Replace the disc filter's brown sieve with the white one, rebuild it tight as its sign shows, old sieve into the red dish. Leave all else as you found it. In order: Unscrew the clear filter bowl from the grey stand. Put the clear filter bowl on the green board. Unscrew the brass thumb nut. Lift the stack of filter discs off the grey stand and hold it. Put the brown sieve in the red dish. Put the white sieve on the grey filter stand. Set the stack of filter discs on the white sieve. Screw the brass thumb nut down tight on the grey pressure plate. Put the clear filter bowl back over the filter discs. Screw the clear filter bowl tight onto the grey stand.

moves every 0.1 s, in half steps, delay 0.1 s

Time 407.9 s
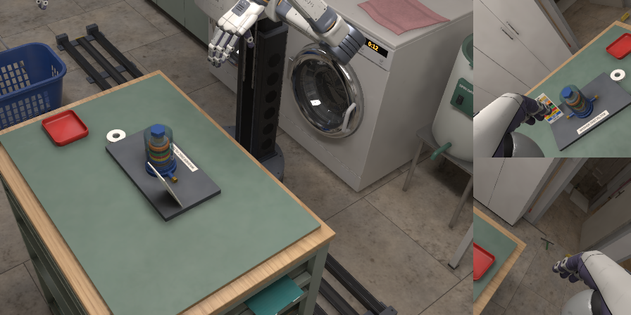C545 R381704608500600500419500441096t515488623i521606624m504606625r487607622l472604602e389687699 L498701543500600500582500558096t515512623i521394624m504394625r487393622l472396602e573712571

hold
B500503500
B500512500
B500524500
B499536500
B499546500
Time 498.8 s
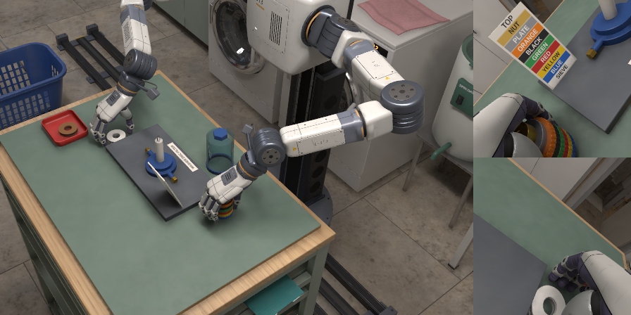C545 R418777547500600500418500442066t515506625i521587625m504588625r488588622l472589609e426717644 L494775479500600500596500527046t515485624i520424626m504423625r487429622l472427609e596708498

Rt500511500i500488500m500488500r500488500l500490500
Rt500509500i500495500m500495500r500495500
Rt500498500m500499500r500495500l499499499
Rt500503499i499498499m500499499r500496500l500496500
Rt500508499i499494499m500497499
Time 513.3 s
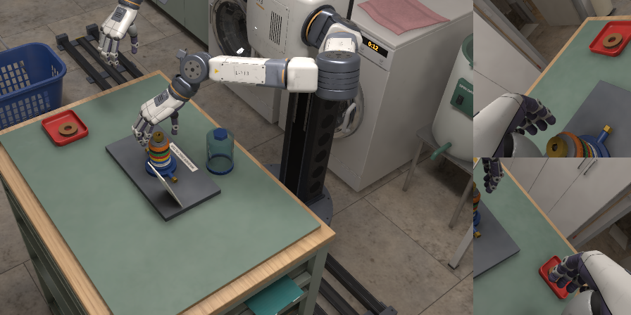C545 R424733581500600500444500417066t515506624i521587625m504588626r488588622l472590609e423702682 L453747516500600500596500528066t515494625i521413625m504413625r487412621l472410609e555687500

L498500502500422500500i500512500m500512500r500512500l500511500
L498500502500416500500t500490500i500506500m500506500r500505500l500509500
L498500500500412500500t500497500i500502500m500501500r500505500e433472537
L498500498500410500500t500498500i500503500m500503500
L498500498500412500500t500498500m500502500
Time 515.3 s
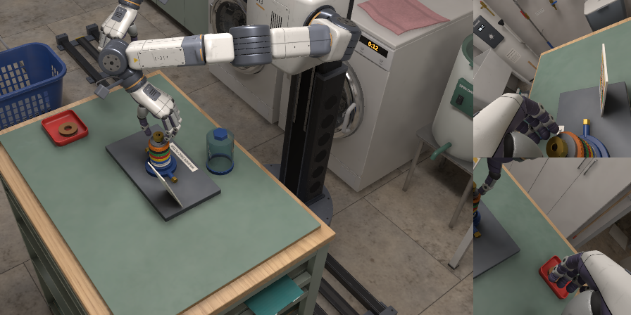C545 R424733581500600500444500417066t515506624i521587625m504588626r488588622l472590609e423702682 L452747515500600500407500538036t515479624i521428625m504428625r488427621l472425610e509688528

L500502500500502500500t500488500i500512500m500512500r500511500l500511500
L500502500500506500500
L500502500500514500500t500488500i500512500m500512500r500512500l500511499
L498500500500524500500t500498499i500501499m500499499r500503500l501503499
L498500502500548500500t500492497i500503498m500499498e519472491
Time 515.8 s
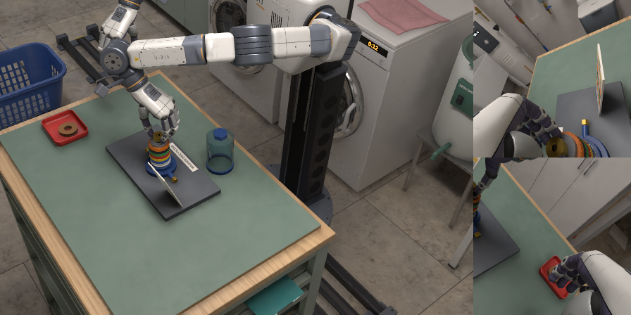C545 R424733581500600500444500417066t515506624i521587625m504588626r488588622l472590609e423702682 L452747515500600500412500547021t516472625i521436626m504436626r488440621l472437609e510687528

L498502502500574500500t501486495i499506497m501501498
L500500500500600500500
L500498500500614500500t500487496i499510497m500506498r500502500l500502500e569456461
L502498500500620500500
L502498500500622500500e588474448
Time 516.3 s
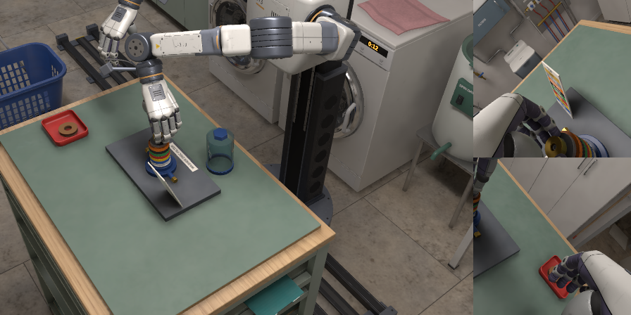C545 R424733581500600500444500417066t515506624i521587625m504588626r488588622l472590609e423702682 L452747516500600500481500598020t516470624i520435625m503435625r488440622l473438609e524677519

L502500500500620500500t500486496i500509498m501504499
L502498500500620500500e597508441
L502498500500620500500
L502500500502618500500e592532449
L502500500502604502500
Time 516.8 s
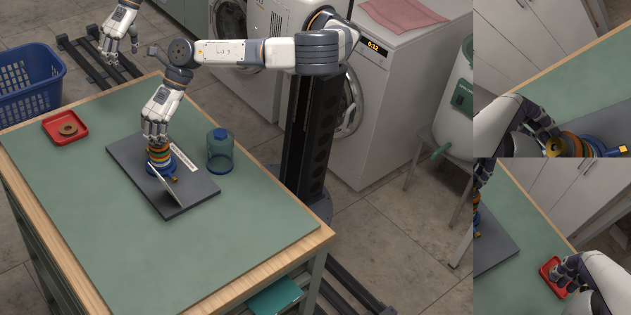C545 R424733581500600500444500417066t515506624i521587625m504588626r488588622l472590609e423702682 L453747516501600500578499563020t516470624i521435626m504435625r488441622l473438609e548680505

L502500498502592502500
L502500498502586500500
L500500498500582500500
L500500498500580500500
L500500498500580500500e495574482
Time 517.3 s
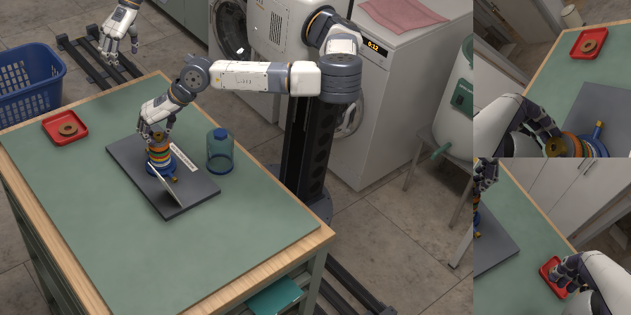C545 R424733581500600500444500417066t515506624i521587625m504588626r488588622l472590609e423702682 L453747516500600499600500490020t516470624i521435626m504435625r488441622l473438609e557692499

L500500498502584500500
L500500496502588500500
L500500498500594500500
L500500498498606498500e418526522
L500500498498618498500
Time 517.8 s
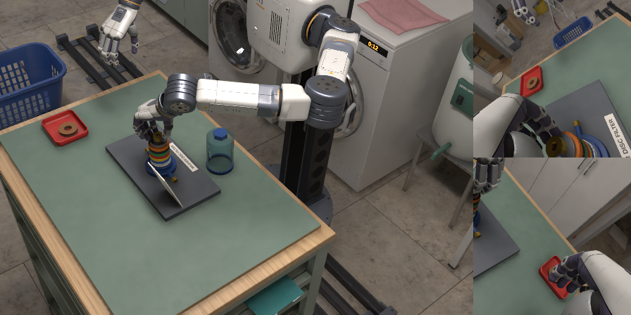C545 R424733581500600500444500417066t515506624i521587625m504588626r488588622l472590609e423702682 L453747516500600499561500421020t516470624i521435626m504435625r488441622l473438609e546706499

L498500498500624498500e378508555
L498500498500610498500
L500500500500566498500
hold
L502498500498504498500
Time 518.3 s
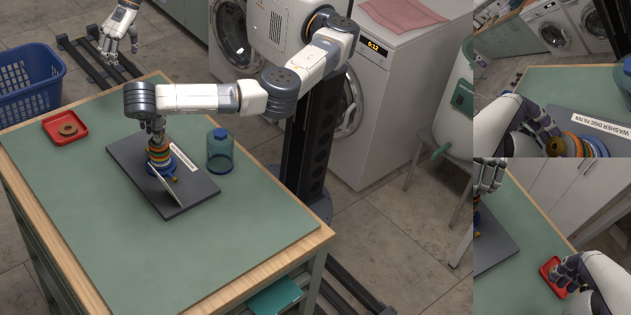C545 R424733581500600500444500417066t515506624i521587625m504588626r488588622l472590609e423702682 L453748515499600501493501400020t517470624i521435626m504435625r488441621l473438609e525707509

Lt498487496m500505498
hold
L500498502500498498500t499492498i500506498m500504499
L500498500500494500500t500498500i500501500m500501500
L500498500500486500500t500501500i500498500m500498500r500498500l500498500
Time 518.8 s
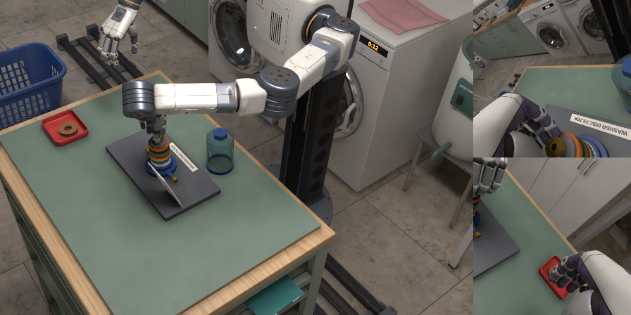C545 R424733581500600500444500417066t515506624i521587625m504588625r488588622l472590609e423702682 L453747515500600500494500400021t515471624i521435626m504435626r488441622l473438609e525707509

L500498500500476500500t500503500i500496500m500496500r500496500l500496500
L500498500500460500500t500506500i500493500m500493500r500491500l500491500e544496475
L500500502498426500500t500506500m500495500r500489500l500490500
L502500500498398500500t500504500i500497500e602486453
L504500500500388502500l500496500
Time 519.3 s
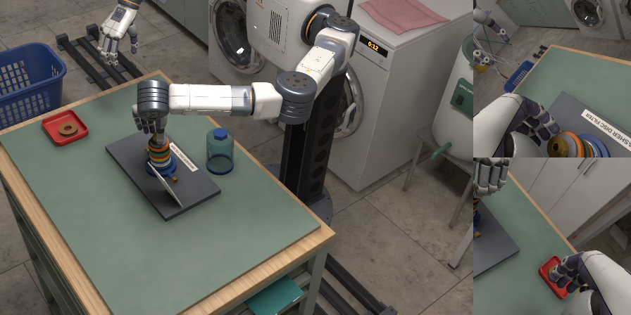C545 R424733581500600500444500417066t515506624i521587625m504588625r488588622l472590609e423702682 L453747515501600499535499406034t515477624i521428626m504428626r488430622l473429609e534707503

L502498502502390502500
L498498504502400502500i500501500e575468483
L498500504500408502500e552446496
L498500502500412502500
L500500502500416502500e517442511
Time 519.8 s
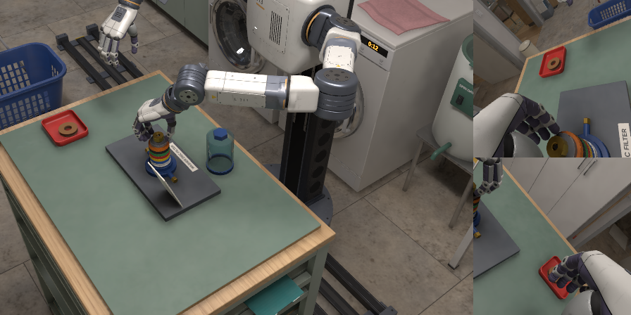C545 R424733581500600500444500417066t515506624i521587625m504588626r488588622l472590609e423702682 L453747516501600499597499477035t515478624i521429626m504428626r488428622l473426609e557695498

L500500502502418502500
L498500502502418500500
L496500500500412500500e471486510
L496500500500408500500
L496500500500398500500
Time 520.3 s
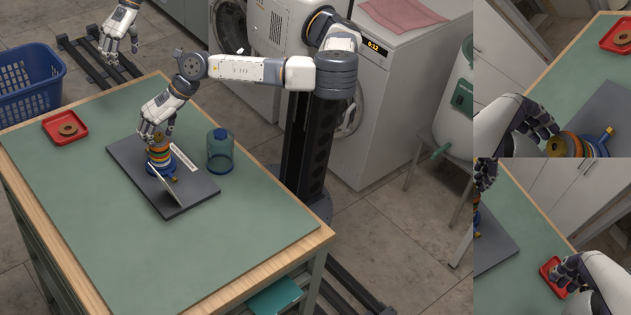C545 R424733581500600500444500417066t515506624i521587625m504588626r488588622l472590609e423702682 L453747516500600500586500551035t515478624i521429626m504428626r488428622l473426609e552688501

L496500500500388500500
L496500500500384500500e404476549
L498500500500380498500
L498500500500382498500e403486563
L500502500500382498500
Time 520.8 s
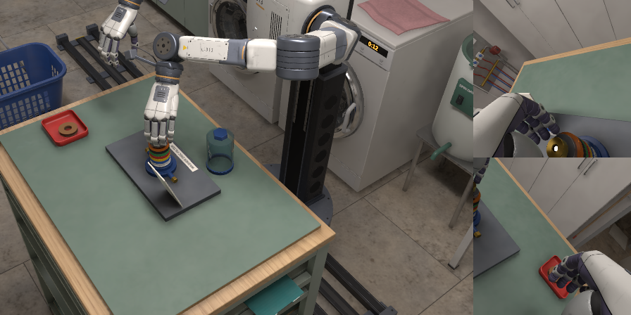C545 R424733581500600500444500417066t515506624i521587625m504588626r488588622l472590609e423702682 L452747516499600500501500600035t515478624i521429626m504428626r488428622l473426609e530682513

L500500498500382498500e415510560
L500502498502382498500e424520557
L500500500500382500500
L500502500500386500500e440530548
L500502500500426500500
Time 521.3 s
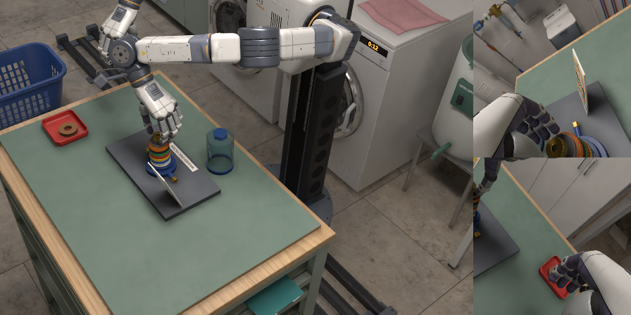C545 R424733581500600500444500417066t515506624i521587625m504588626r488588622l472590609e423702682 L452747515500600500413500550035t515478624i521429626m504428626r488428622l473426609e511688527

L500498500500472500500e487500517
hold
hold
Lt500495500i500506500m500505500r500505500l500505500
L500502500500504500500t500488500i500513500m500513500r500512500l500512500
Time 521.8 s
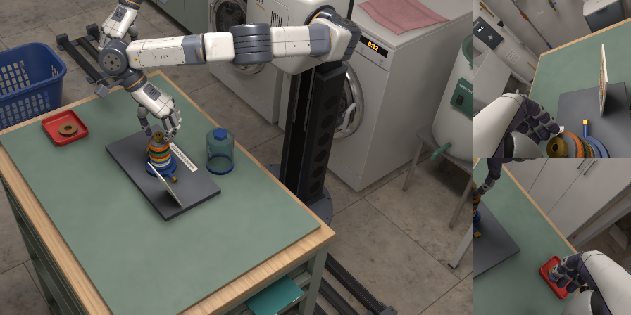C545 R424733581500600500444500417066t515506624i521587625m504588626r488588622l472590609e423702682 L452747515500600500408500539033t515477624i521430626m504429626r488429622l473427609e509688529

L500502500500514500500t500488500r500512500l500512500
L500500500500526500500t500494500i500502499m500506499r500505500l500505500
L500500502502548500500t500496498i499505498m501501498r500505500l500504500
L498502502500574500500t500490496i499508497m501502498
L498500502500598500500t500485495i499512497m501504498e550456472
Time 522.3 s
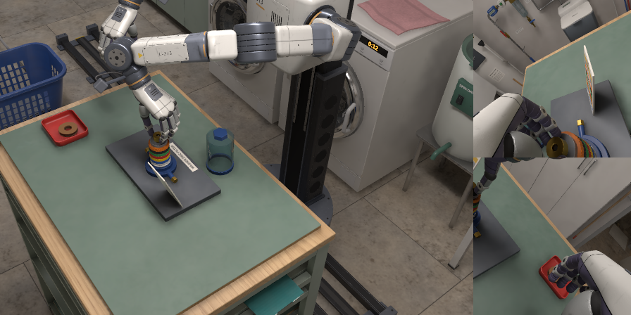C545 R424733581500600500444500417066t515506624i521587625m504588626r488588622l472590609e423702682 L452747515500600500426500567021t516472624i521436626m504436625r488441622l472439609e514684526

L500500502500614500500
L500500502500622500500e580462454
L500500502500622500500
L502500502500622500500t500485496e594490443
L502500502500624500500i499510497
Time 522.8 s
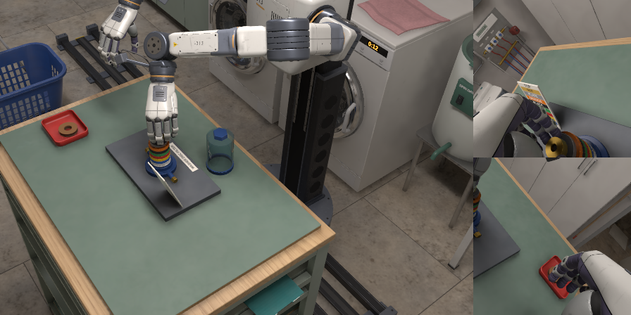C545 R424733581500600500444500417066t515506624i521587625m504588626r488588622l472590609e423702682 L452747516500600500523500597020t516471624i521436626m504436625r488443622l472440609e534676514

L502500502500622500500e601522441
L504500500502616500500
L504500500502604500500e575536459
L502500500500592500500
L502500498500586500500
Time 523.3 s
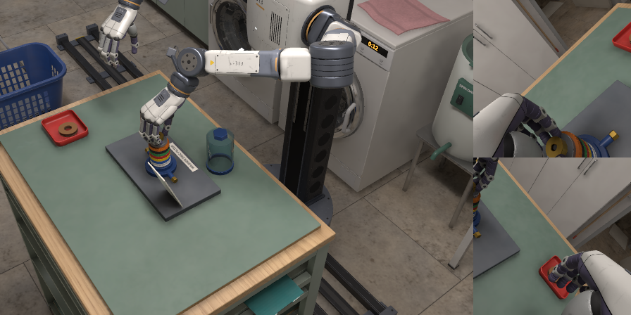C545 R424733581500600500444500417066t515506624i521587625m504588625r488588622l472590609e423702682 L453747516500600499594500534020t516470624i521436626m504435626r488443622l472440609e555684502

L502500498502584500500
L500500498502582500500e510566479
L500500498502582500500e493578481
L502500498500584500500
L500500498500590500500
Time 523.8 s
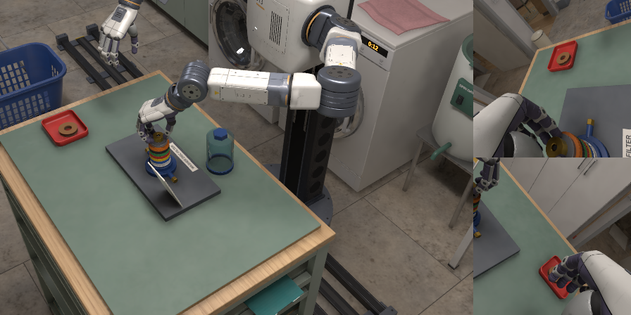C545 R424733581500600500444500417066t515506624i521587625m504588626r488588622l472590609e423702682 L453747516500600499592500461020t516470624i521436626m504435626r488443622l472440609e556700497

L500500498500596498500
L500500496500608498500e410524524
L500502496500620498500
L498500498500622498500
L498500498500604498500t499487496i500512496
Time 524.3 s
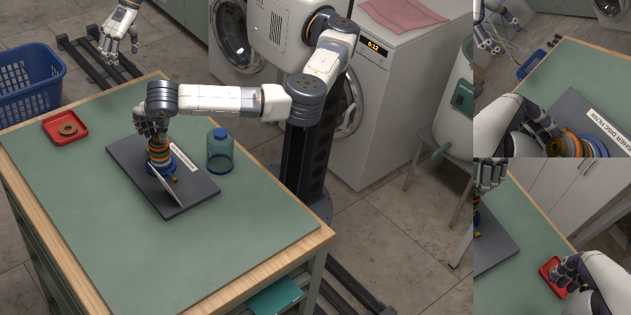C545 R424733581500600500444500417066t515506624i521587625m504588626r488588622l472590609e423702682 L453747515499600500518500402020t516470624i521435626m504435626r488443622l472440609e533707504

L500500500500560498500
Le475490516
hold
L500500500500500498500t499489496i499509497
hold
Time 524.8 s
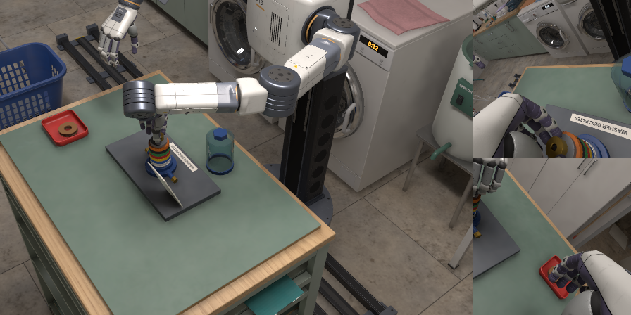C545 R424733581500600500444500417066t515506624i521587625m504588626r488588622l472590609e423702682 L453747515500600500492500400020t515471624i522436626m504435626r488443622l472440609e525706509

hold
L500498500500494500500t500493499i499506499m500503499
L500498500500488500500t500499500i500501500m500501500
L500500500500478500500t500501500i500498500m500498500r500498500l500498500
L500500500498466500500t500503500i500496500m500496500r500496500l500496500
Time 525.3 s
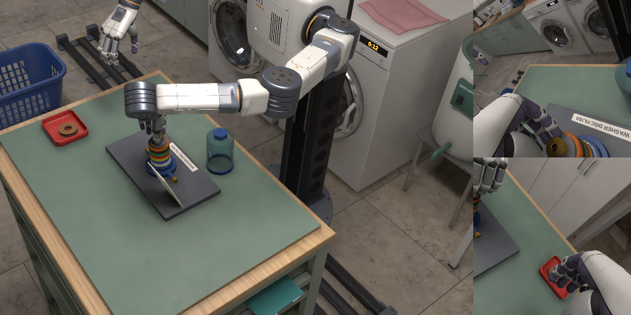C545 R424733581500600500444500417066t515506624i521587625m504588626r488588622l472590609e423702682 L453747515500600500501500400023t515473624i522435626m504435626r488442622l472440609e527707507

L500500500498434500500t500506500i500492500m500493500r500490500l500491500
L500500500500402500500t500506500i499492499r500487500l500489500e596490453
L502500500502388500500t500504500i499496499l500490500
L504498502502388502500t500501500m500499499
L502498504500396502500i500501500
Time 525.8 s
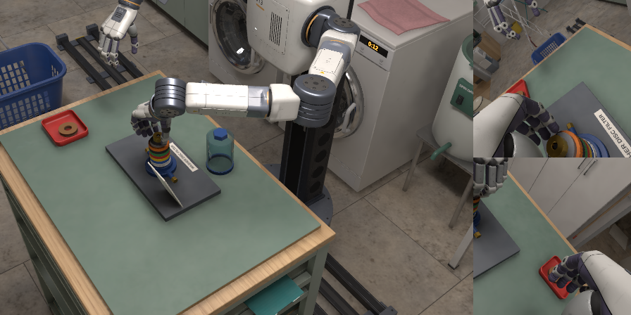C545 R424733581500600500444500417066t515506624i521587625m504588626r488588622l472590609e423702682 L453748515501600500573499431036t515479624i521427625m504428626r488428622l472427609e549704498

L498498504500406502500i500501500e557448494
L496500504500412502500
L498500502500416502500
L500500502502418500500e503446514
L500500500502418500500
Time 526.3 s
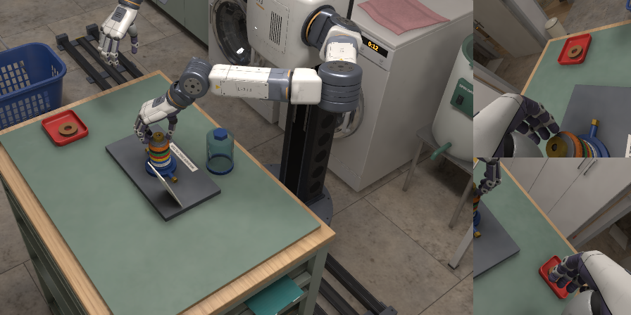C545 R424733581500600500444500417066t515506624i521587625m504588625r488588622l472590609e423702682 L453748516500600500600500504035t515478624i521428625m504428625r488428622l472426609e557691499

L498500500500414500500e471482512
L496500500500410500500
L496500500500400500500
L496500500500390500500
L496500500500382500500
